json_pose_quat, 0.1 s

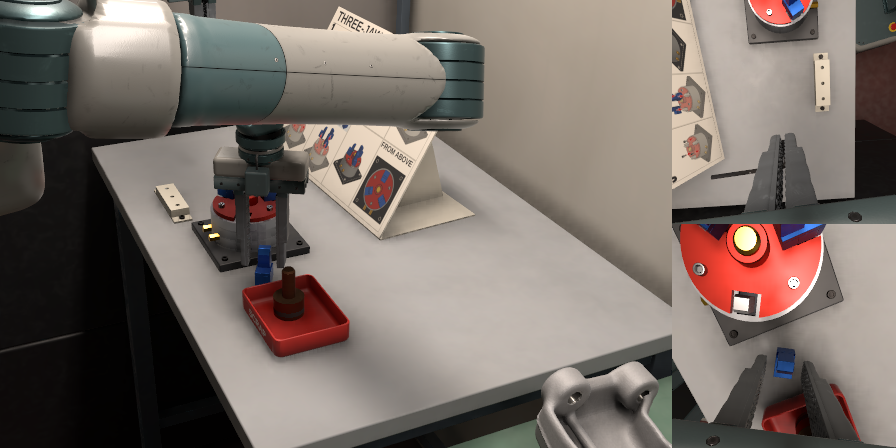R 473 35 41, 0 0 -100, 73 -68 0, 42. L 576 368 226, 0 -1 -100, -99 14 0, 4. Base. Camera -148 -961 735, 53 70 -48, 80 -60 1
{"right": {"position": [0.473, 0.035, 0.041], "rotation": [0.001, -0.916, -0.401, 0.002], "gripper": 0.042}, "left": {"position": [0.576, 0.368, 0.226], "rotation": [0.003, 0.657, -0.754, 0.002], "gripper": 0.004}, "base": [0.000, 0.000, 0.000]}

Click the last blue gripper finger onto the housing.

{"right": {"position": [0.474, 0.035, 0.022], "rotation": [0.000, -0.914, -0.405, 0.001]}, "left": {"gripper": 0.000}}
